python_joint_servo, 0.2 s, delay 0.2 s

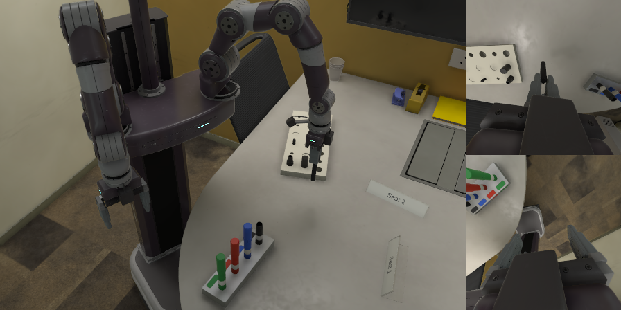R joints 15 4 27 118 0 30 -14, 342 -262 318, 0 0 -100, 0 -100 0, 94. L joints 32 22 40 99 -2 18 1, 345 371 201, 0 1 -100, 52 -85 -1, 13. Torso joints 809. Base. Camera 1148 -443 1184, -64 40 -65, 54 84 -1
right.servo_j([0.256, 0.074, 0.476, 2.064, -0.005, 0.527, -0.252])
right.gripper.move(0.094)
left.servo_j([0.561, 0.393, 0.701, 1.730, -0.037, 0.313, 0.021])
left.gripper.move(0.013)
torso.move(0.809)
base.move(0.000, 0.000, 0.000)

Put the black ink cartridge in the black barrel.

right.servo_j([0.257, 0.073, 0.477, 2.064, -0.002, 0.527, -0.256])
left.servo_j([0.251, 0.346, 0.683, 1.760, 0.001, 0.350, 0.178])
left.gripper.move(0.000)
